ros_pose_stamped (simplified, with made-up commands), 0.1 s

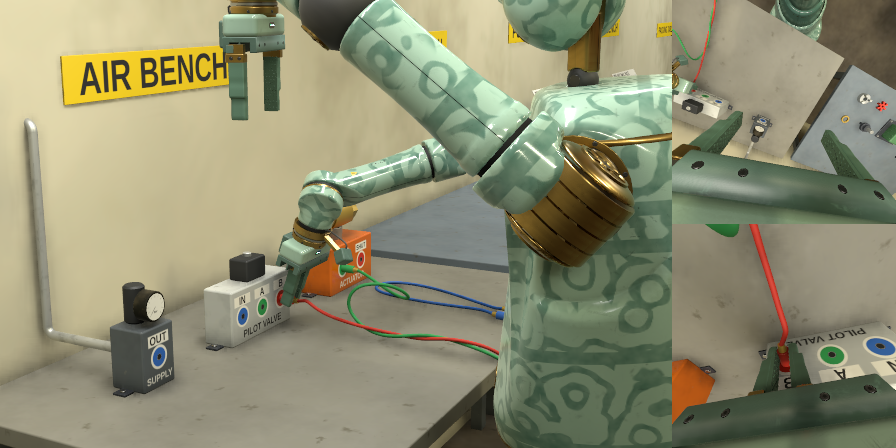R 577 -406 914, 34 -9 -94, 22 98 -2, 14. L 480 -3 1304, 0 0 -100, 0 100 0, 110. Base. Camera 7 1237 1434, 28 -94 -22, -96 -28 -1
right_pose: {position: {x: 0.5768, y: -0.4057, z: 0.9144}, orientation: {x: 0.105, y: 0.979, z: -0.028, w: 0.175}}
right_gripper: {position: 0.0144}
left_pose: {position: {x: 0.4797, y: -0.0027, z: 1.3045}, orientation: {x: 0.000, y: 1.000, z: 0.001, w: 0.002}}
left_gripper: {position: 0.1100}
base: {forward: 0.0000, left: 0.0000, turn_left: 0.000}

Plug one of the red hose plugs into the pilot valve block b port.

right_pose: {position: {x: 0.5895, y: -0.4102, z: 0.9140}, orientation: {x: 0.109, y: 0.976, z: -0.030, w: 0.184}}
right_gripper: {position: 0.0000}
left_pose: {position: {x: 0.4814, y: -0.0034, z: 1.3037}, orientation: {x: 0.000, y: 1.000, z: 0.001, w: 0.001}}
base: {forward: -0.0004, left: 0.0001, turn_left: -0.001}
